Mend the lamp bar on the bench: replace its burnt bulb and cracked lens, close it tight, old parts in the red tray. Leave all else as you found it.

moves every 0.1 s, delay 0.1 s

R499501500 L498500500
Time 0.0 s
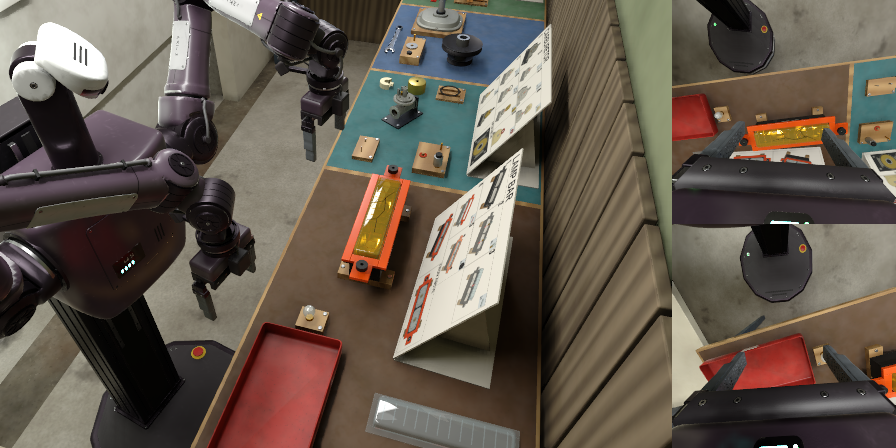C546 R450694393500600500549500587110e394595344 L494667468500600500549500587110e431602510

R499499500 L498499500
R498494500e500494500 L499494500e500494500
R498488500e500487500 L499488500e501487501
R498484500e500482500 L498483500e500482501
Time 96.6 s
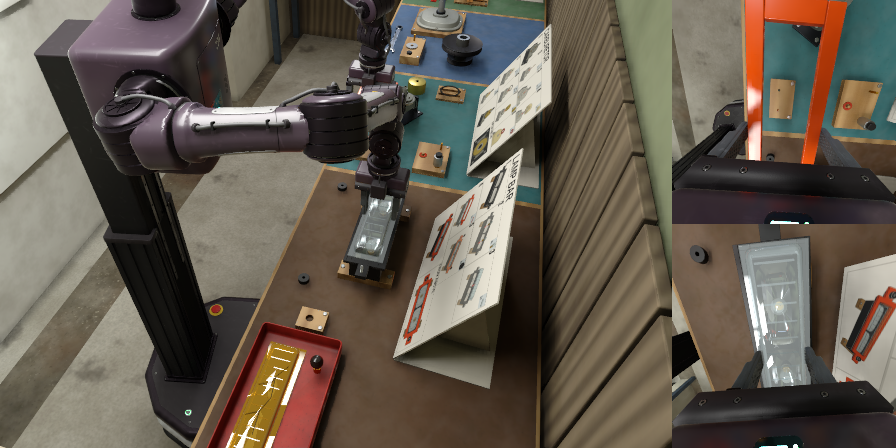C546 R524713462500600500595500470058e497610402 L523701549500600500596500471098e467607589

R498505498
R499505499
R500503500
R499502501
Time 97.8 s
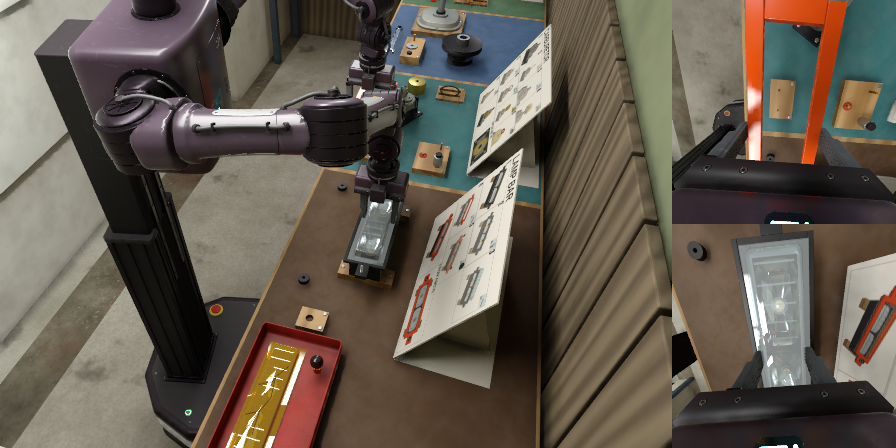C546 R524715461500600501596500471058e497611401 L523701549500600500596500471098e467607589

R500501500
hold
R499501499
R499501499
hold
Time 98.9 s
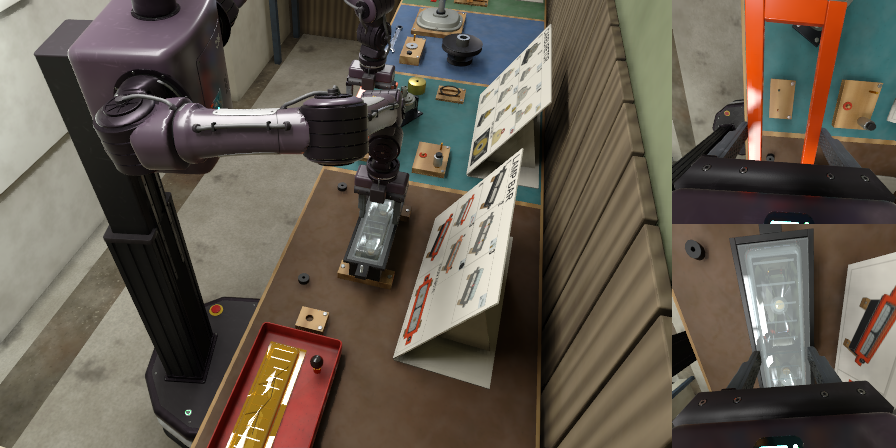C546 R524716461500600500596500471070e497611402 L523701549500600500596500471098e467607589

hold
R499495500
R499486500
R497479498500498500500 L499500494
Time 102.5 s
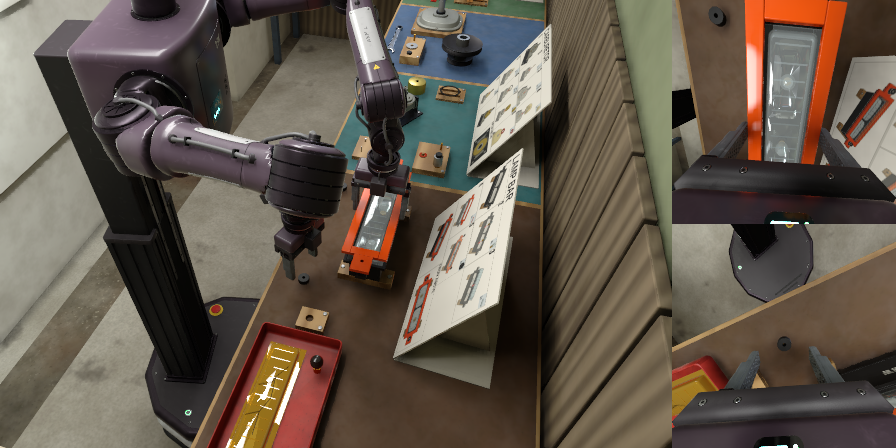C546 R480723433500600500558500581070e488609374 L524711462500600500596500471097e507610526

L500505500
L499506500
L499507501
L499506501
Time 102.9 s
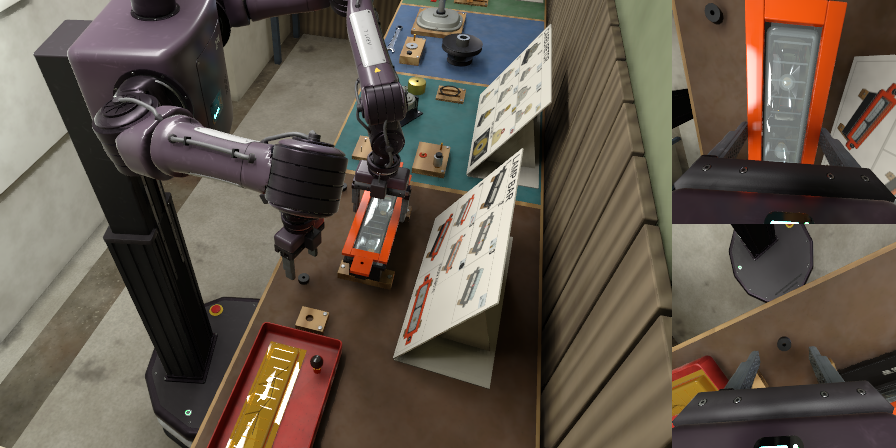C546 R480723433500600500558500581070e488609375 L524713462500600500596500471098e507611526

L499505501
L499506501
L499506501
L499506501
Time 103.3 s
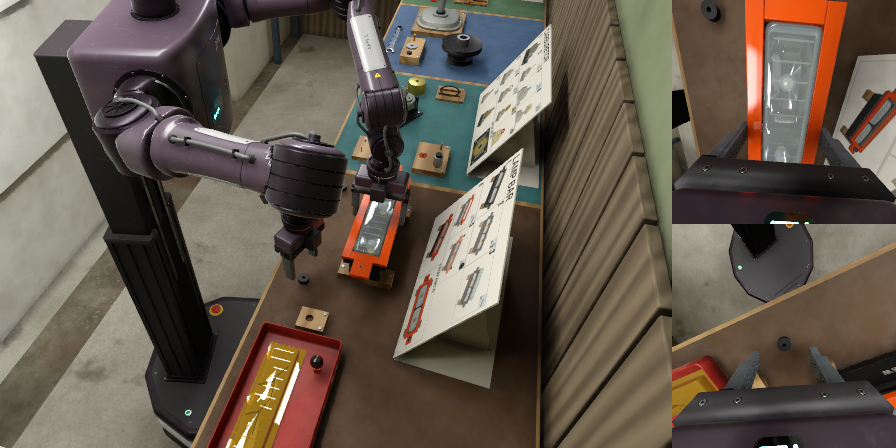C546 R480723433500600500558500581070e488609374 L524716462500600500596500471097e507613525

L499505500
hold
hold
R500501500500500500488 L499502501500500500513
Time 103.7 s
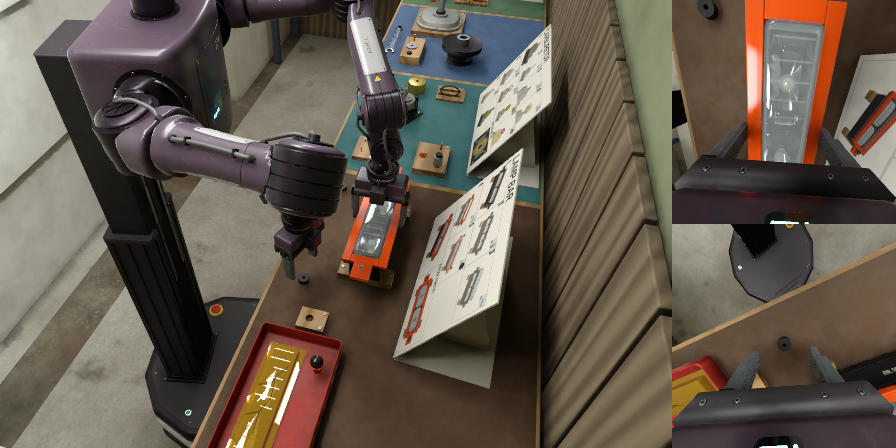C546 R480723433500600500558500581070e488609375 L524717462500600500596500471098e507613525

hold
hold
hold
hold
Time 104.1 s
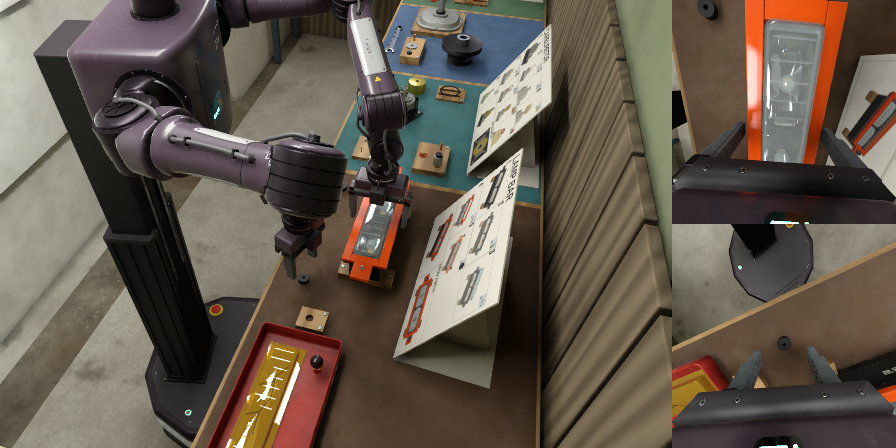C546 R480723433500600500558500581058e488609374 L524717462500600500596500471110e507614525

hold
L499497500
L499489500
L499481501
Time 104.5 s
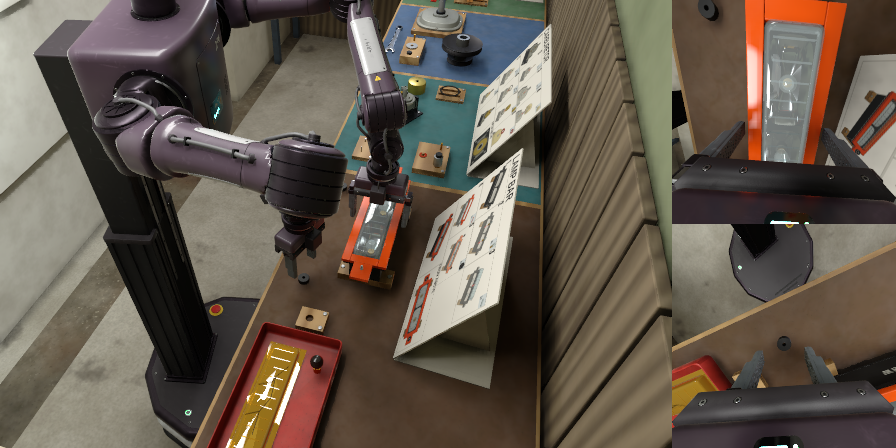C546 R480723433500600500558500581058e488609374 L524716462500600500596500471110e507613525

L498477502
L496478506500497500500e498486509
L493484514500491500500e497489516
L490491524500485500500e496495526
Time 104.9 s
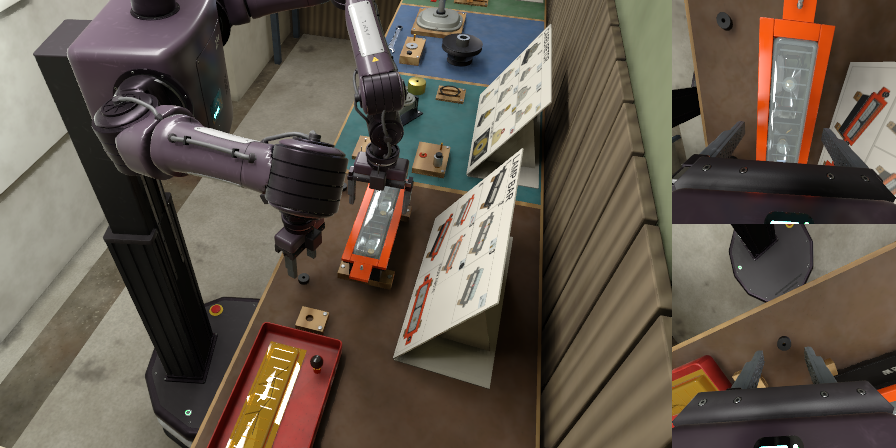C546 R480723433500600500558500581058e488609374 L523707464500600500597500474110e506608528

L485497535500480500500e493499538
L481500544500475500500
L478501550500471500500
L477501551500470501500
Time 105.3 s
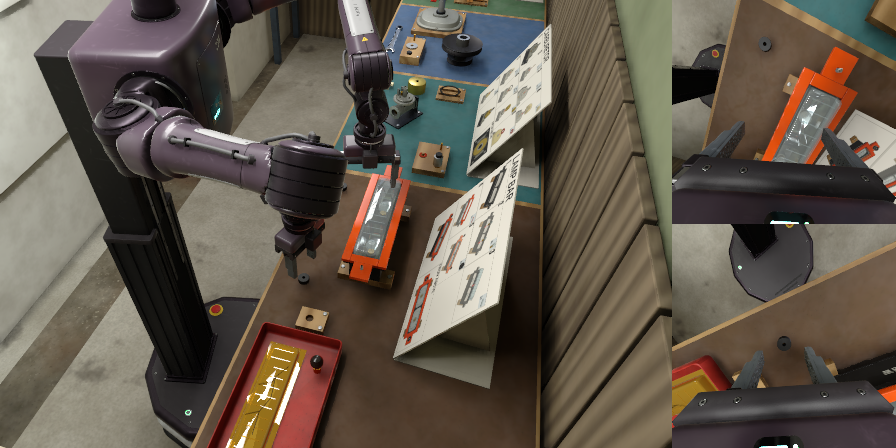C546 R480723433500600500558500581058e488610374 L516705481501600500600499508110e503607544

L478502549500471501500
L480506546501471500500e475505543
L482515541501470500500e476508536
L485524532500471501500e481515525
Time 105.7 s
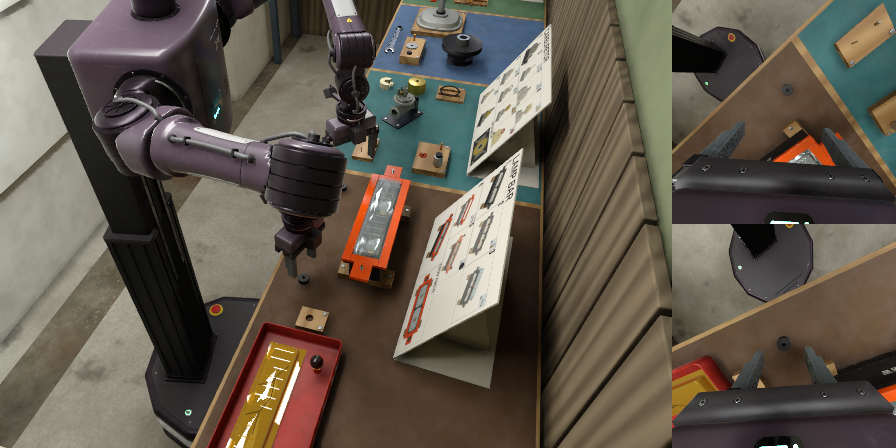C546 R480723433500600500558500581058e488609374 L508707502501600500585499552110e493610566

L490533521500475501500e489518515
L495534511500480500500e498518504
L497527504501487500500e503514498
L498517500500493500500e503508498
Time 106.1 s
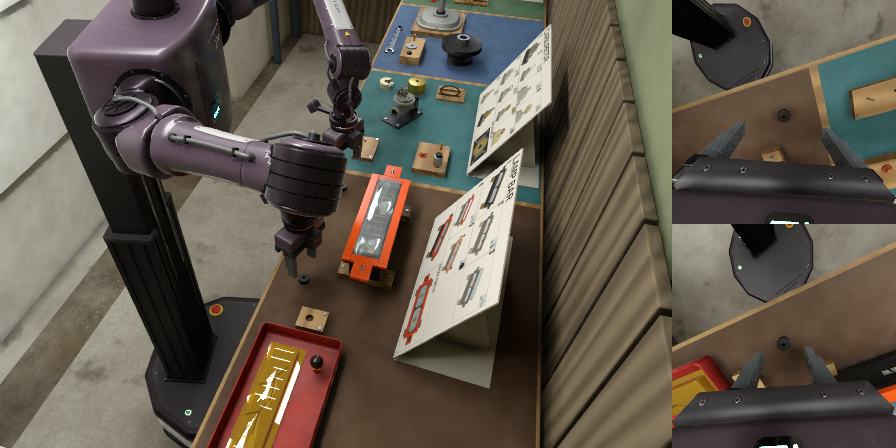C546 R480723433500600500558500581058e488609374 L504720511500600500561500579110e488617574

L499508499
hold
hold
hold
hold
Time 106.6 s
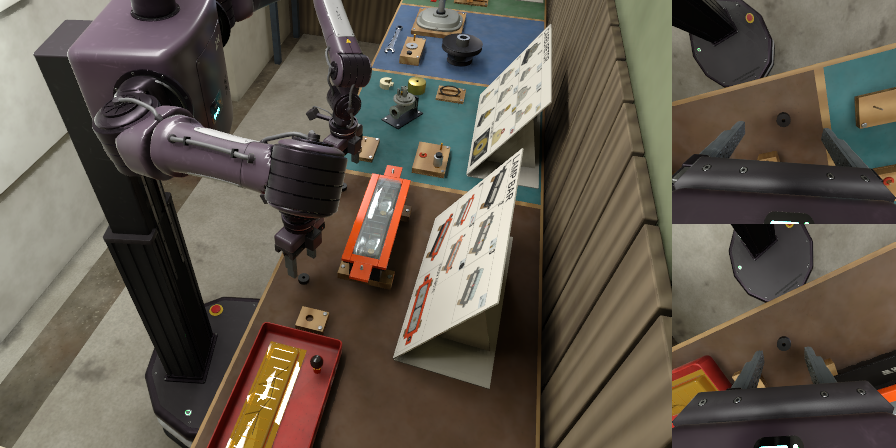C546 R480723433500600500558500581058e488609374 L504723511500600500558500581110e488619573

hold
R498501499 L499500499
hold
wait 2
R500510500500500499483 L499510500501500500460
